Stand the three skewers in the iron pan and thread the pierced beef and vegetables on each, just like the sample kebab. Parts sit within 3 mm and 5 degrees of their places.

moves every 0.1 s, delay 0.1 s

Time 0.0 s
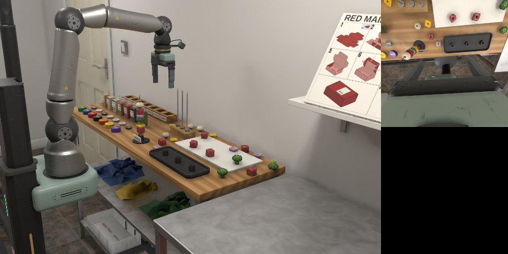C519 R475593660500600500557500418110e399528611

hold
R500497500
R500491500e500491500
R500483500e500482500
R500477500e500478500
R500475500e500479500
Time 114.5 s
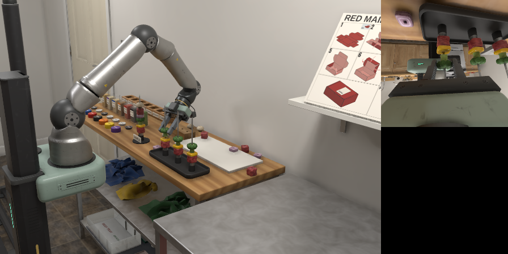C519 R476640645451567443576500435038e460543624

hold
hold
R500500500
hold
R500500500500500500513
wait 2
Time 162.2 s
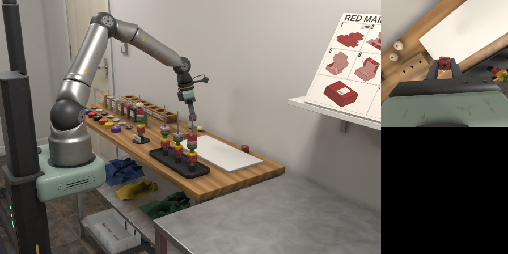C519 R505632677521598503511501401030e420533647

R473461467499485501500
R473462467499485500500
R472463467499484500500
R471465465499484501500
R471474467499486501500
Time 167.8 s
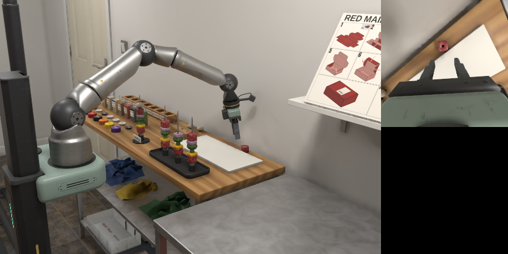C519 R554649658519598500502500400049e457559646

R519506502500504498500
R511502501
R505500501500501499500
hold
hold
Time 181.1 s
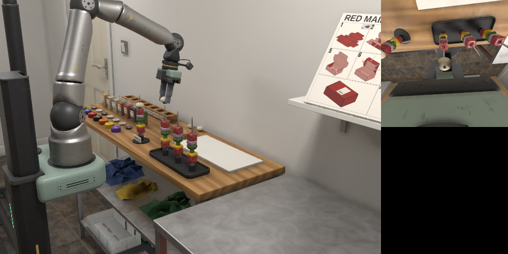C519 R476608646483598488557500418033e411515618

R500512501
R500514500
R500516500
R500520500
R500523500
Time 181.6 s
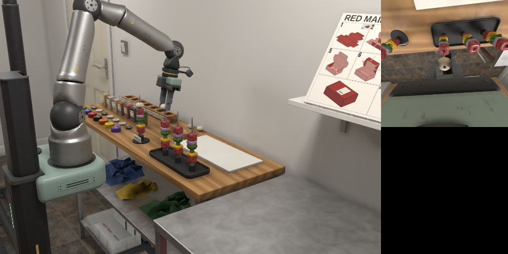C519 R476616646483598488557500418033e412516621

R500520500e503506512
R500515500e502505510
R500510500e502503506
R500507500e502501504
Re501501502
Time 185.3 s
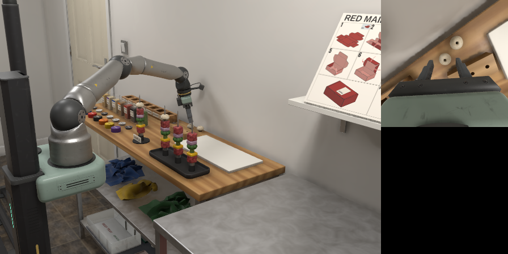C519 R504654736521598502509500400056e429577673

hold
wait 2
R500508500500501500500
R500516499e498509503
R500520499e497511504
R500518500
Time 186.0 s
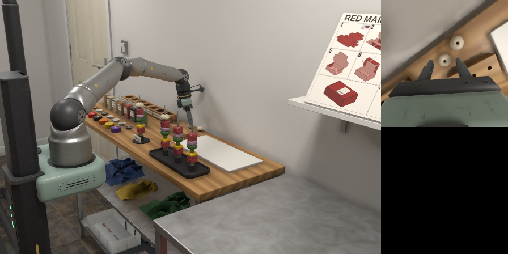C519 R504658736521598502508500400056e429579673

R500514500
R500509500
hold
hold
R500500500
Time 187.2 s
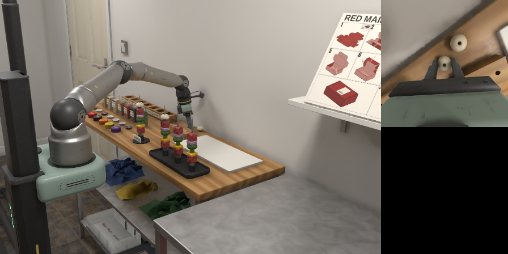C519 R504664736521598502508500400033e429583674

R499486497
R498477486
R497470473500499499500
R496467461500498499500
R495469453500498500500
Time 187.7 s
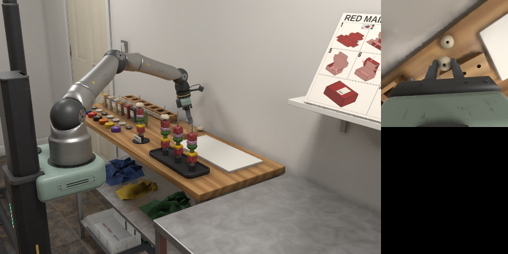C519 R503653727521598502509500400033e424572673

R495470450500498500500
R494471449499497500500
R494471449499497500500e484460474
R495471450499497500500
R494471449499497500500
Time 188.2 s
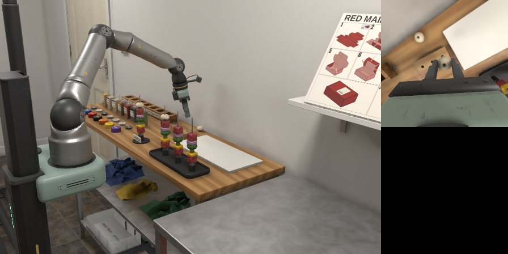C519 R500637700521598504515500401033e415545660

R495471449500497500500
R495471449500496500500
R495472449499496500500
R494473448499497500500
R494474448499497500500
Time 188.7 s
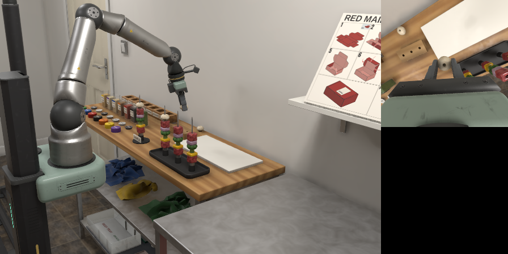C519 R496621672521598505522500402033e409525640

R494474448499496500500e492476455
R495475447499496501500e492479452
R495478447500496501500e495481447
R495482448500496501500e498484441
R496488453499496500500
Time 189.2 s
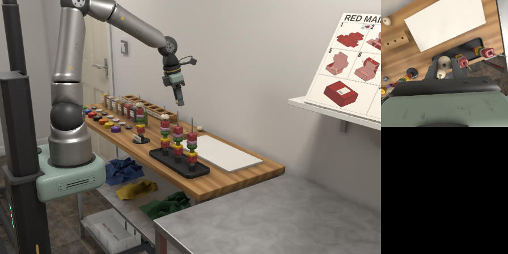C519 R492608643520598507529501404033e405512612

R497495461499497500500
R498498474
R499500485499499500500
R500500494
hold
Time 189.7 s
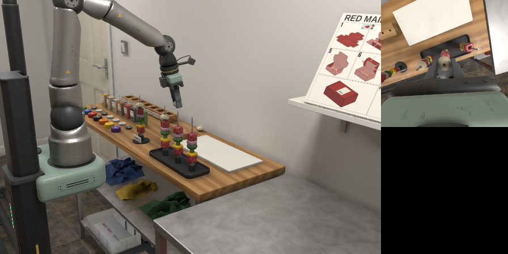C519 R490606627520598507534500406033e406509588

hold
R500500500
R500501500
R500505500
R500509500
R500510500
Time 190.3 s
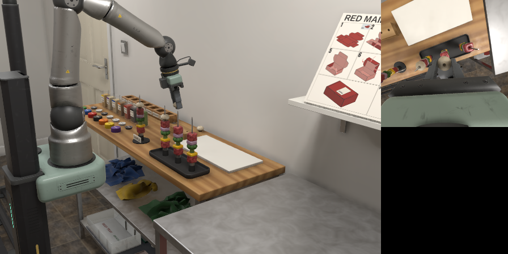C519 R490608627520598507533500406033e406509589

R500511500
R500513500
R500517500
R500520500
R500522500
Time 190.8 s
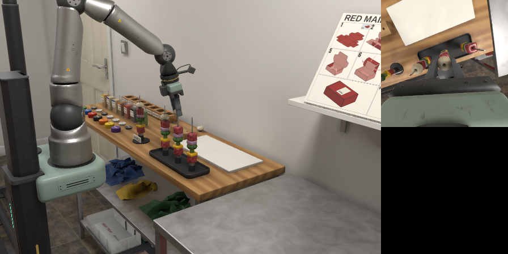C519 R490616627520598507533500406033e405510599

R500520500
R500516500
R500511500
R500506500e502502509
R500503500e500502506
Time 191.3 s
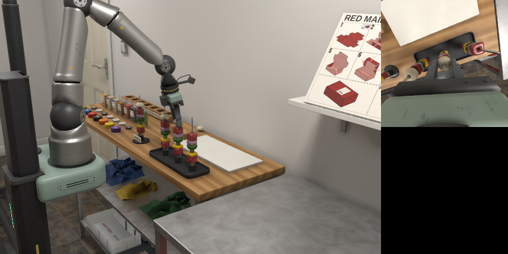C519 R490624627520598507533500406033e408512609

hold
hold
hold
R500500500500500500523
hold
hold
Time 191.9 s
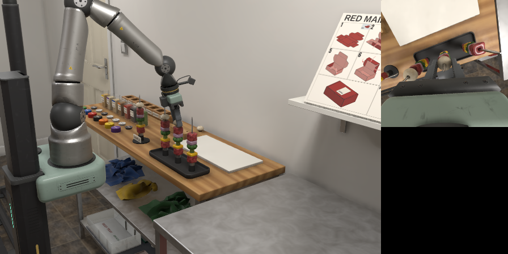C519 R490625627520598507534500406050e408512611

hold
R501500501
R507500504
R515501509500499500500
R523504522500498500500
R527508537501497499500
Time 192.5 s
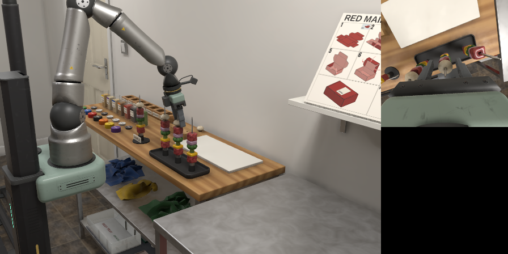C519 R494625629520598507534500406056e410514615

R524513550501498498500
R518515555501499497500
R514516558502499496500e507523539
R512517559502500496500e505524538
R510518560502500496500e504526535
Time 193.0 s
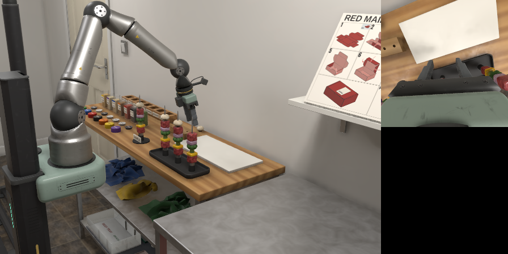C519 R506632655523597509537500407056e418525635

R510519560502500496500
R509518560502501496500
R509518559502501496500
R508518560502501495500
R507518560502501495500
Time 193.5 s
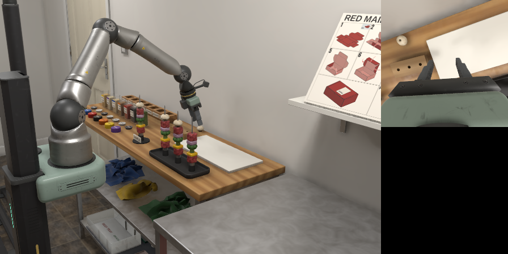C519 R512642688529595511536500407056e421541654

R506517560502501496500
R507516558502501496500
R506515551
R505512542501500497500
R504507528e501525511
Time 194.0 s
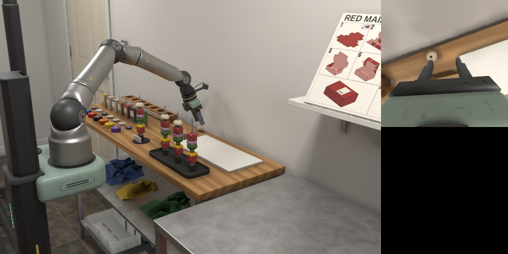C519 R515652719536593513534500406056e423562669

R501504517501500498500
R500501508
R501500503
hold
R500500500
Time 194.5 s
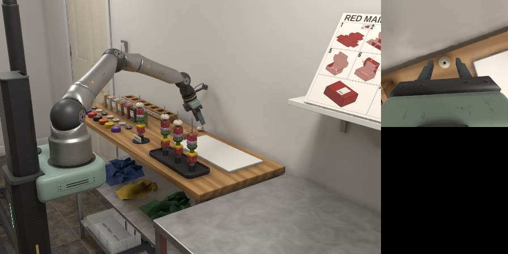C519 R517654728538591513534500406056e423570672

hold
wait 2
R500508500
R500516500
R500520501
R500518500
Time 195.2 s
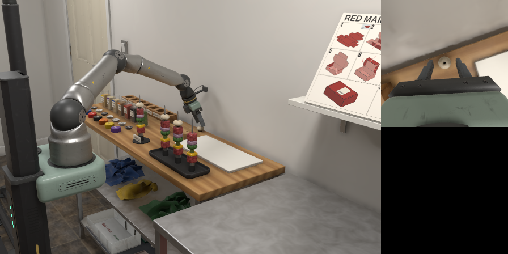C519 R517658728538591514534500406056e424572673

R500514500
R500509500
R500504500
hold
R500500500
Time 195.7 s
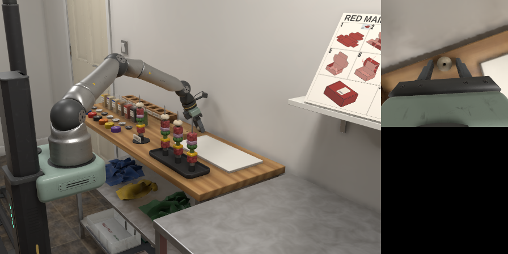C519 R517664728538591514534500406056e425575674

hold
R500500500500500500475
R500500500
hold
hold
R500498500
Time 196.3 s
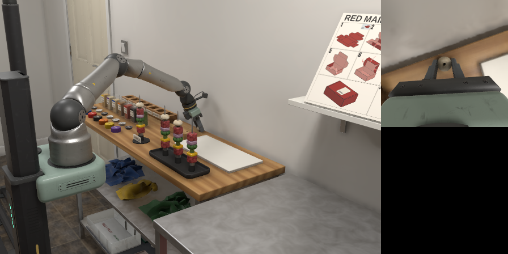C519 R517664728538591514534500406034e425575674

R500492499
R499484496
R498475483
R497469468
R496468455
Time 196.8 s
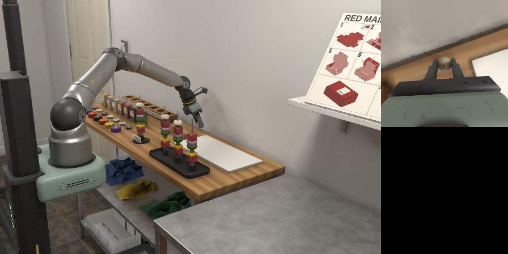C519 R516656723538591514534500406033e423569672

R496470449501500499500e487454477
R495471446e488456474
R495472445e492457470
R496472445
R496472444
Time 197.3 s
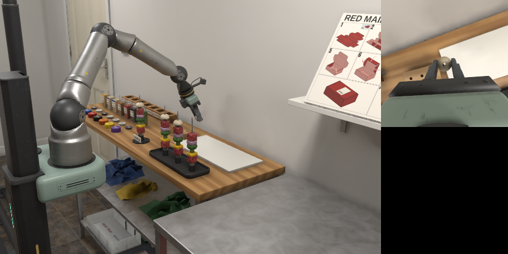C519 R513639694539591515534501406033e417544658

R495472444
R495472445499501499500
R495472445
R495473444
R496474443
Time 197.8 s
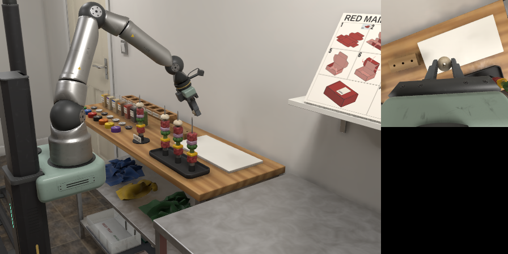C519 R510624663540590515534500406033e413524636

R495474444500500501500e490479457
R495475444
R495476443
R495479442499501501500
R495482442
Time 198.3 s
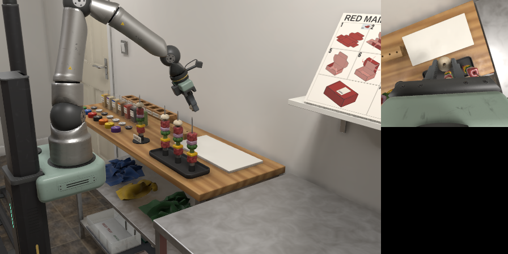C519 R506610632540591515534501406033e407512610

R497489448499501501500
R498496456e503499440
R500498470e500501464
R499499483
R499500493
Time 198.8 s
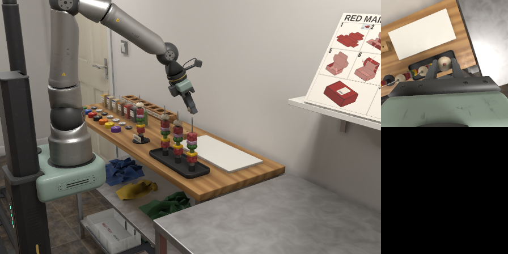C519 R504606609539591514533500406033e406509578

hold
hold
hold
hold
R501505500
R501509500
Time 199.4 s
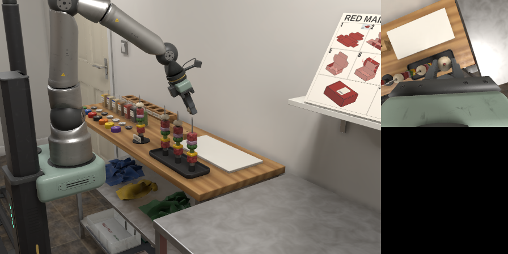C519 R504606608539591514533500406033e406509577

R501510500e505500509
R500510500e506501503
R500513500e509502496
R500517500
R500521500
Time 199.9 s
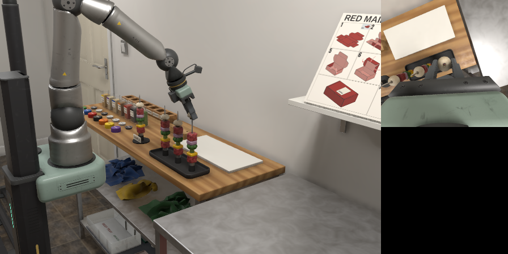C519 R505612608539591514533500406033e409510579

R500523500
R500520500
R500515500
R500511500
R500507500
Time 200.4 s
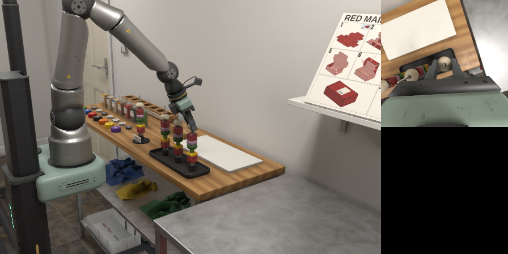C519 R505623608539591514533500406033e417512574

hold
hold
R500500500
hold
R500500500500500500535
hold
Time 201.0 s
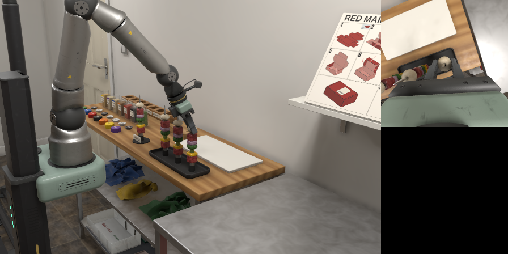C519 R505625608539591514533500406033e419512574

hold
hold
R500499500
R499494500
R498488499
R497483498e483495510
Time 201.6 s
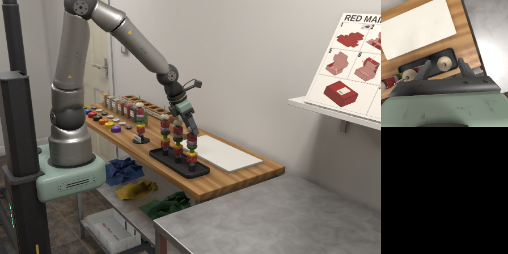C519 R505624608539591514533500406068e418512574

R497479499e479494518
R496477499e474494534
R496478498499500501500e472497557
R496474499e473501564
R496468501501499500500e473504550
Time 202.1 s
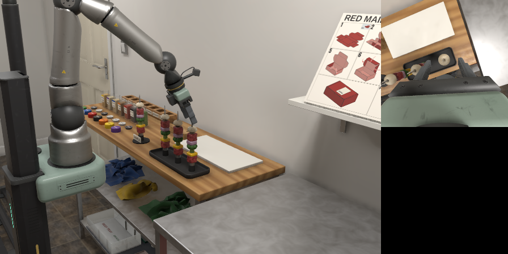C519 R503613606538592513532499405068e405509591

R495465499e476505534
R495468498e480505523
R497474499
R498483499
R499491499
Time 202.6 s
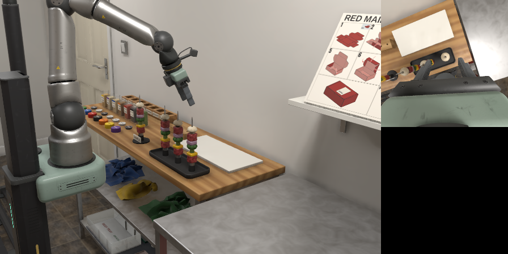C519 R500596606538591514533500406068e393511610

R499496500
hold
hold
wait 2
R500501499
R501501499
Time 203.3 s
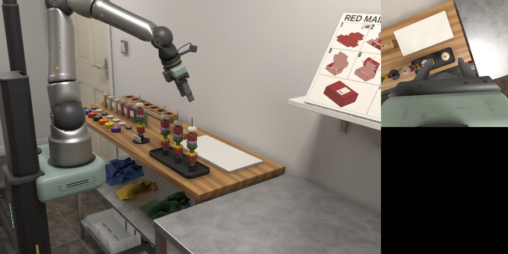C519 R500593606538591514533500406068e392512611

hold
hold
hold
hold
hold
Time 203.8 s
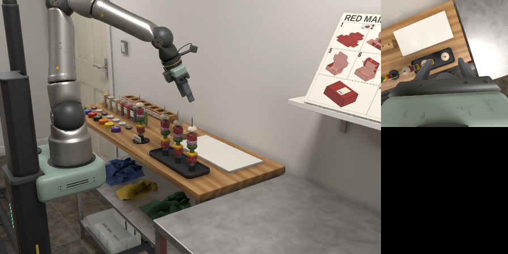C519 R500593606538591514533500406068e393512611

hold
hold
hold
hold
hold
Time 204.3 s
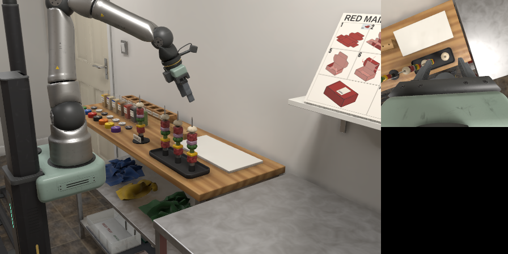C519 R500593606538591514533500406068e393512611

done
